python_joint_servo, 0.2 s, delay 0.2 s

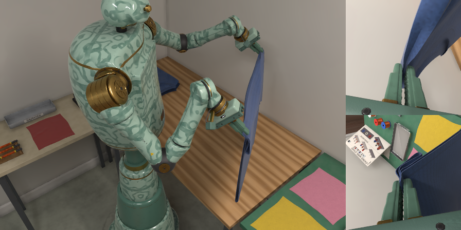R joints 28 4 -19 132 112 152 50, 460 -179 542, 71 -5 -70, -70 11 -71, 4. L joints 34 46 -14 106 60 -100 139, 555 420 542, 72 21 -67, -69 10 -71, 6. Torso joints 624. Base. Camera 339 -962 1245, -12 76 -64, 99 14 -2
right.servo_j([0.481, 0.073, -0.324, 2.298, 1.951, 2.646, 0.875])
right.gripper.move(0.004)
left.servo_j([0.595, 0.811, -0.247, 1.853, 1.040, -1.754, 2.418])
left.gripper.move(0.006)
torso.move(0.624)
base.move(0.000, 0.000, 0.000)

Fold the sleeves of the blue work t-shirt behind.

right.servo_j([0.482, 0.076, -0.322, 2.301, 1.958, 2.649, 0.867])
right.gripper.move(0.001)
left.servo_j([0.595, 0.811, -0.246, 1.853, 1.039, -1.754, 2.418])
left.gripper.move(0.007)
base.move(-0.007, 0.001, 0.247)
